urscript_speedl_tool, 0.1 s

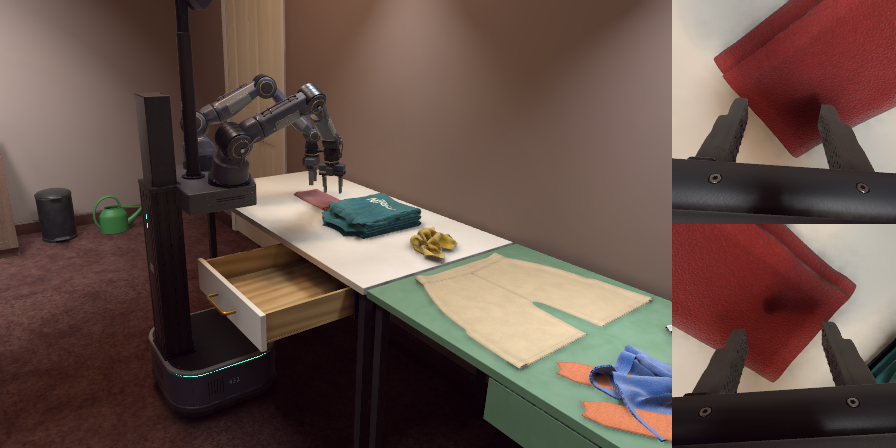R -2 633 2237, 4 100 1, 96 -4 -28, 59. L -98 635 2402, 3 100 4, -19 5 -98, 56. Base. Camera 1491, 1 33 94, 100 -2 0

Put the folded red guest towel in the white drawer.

speedl(in_tool([-0.004, -0.003, -0.002, 0.03, -0.03, 0.63]), a=5) # right
rq_move(131) # right
speedl(in_tool([-0.009, -0.010, -0.002, 0.02, -0.02, -0.62]), a=5) # left
rq_move(125) # left
set_base([0.000, 0.000, 0.00])
